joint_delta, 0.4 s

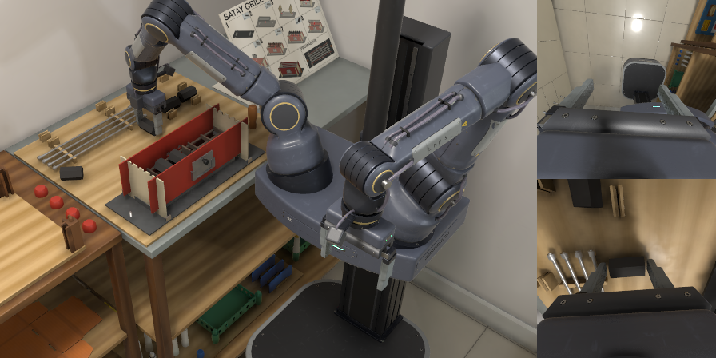R joints 45 35 -54 95 39 47 69, 115 -639 32, 0 0 -100, 1 100 0, 68. L joints -11 6 -1 103 -20 76 17, 386 221 276, 0 0 -100, 0 -100 0, 110. Torso joints 527. Base. Camera 1134 625 1178, -59 -48 -64, -64 77 2

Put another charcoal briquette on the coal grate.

R498501498500498501503476
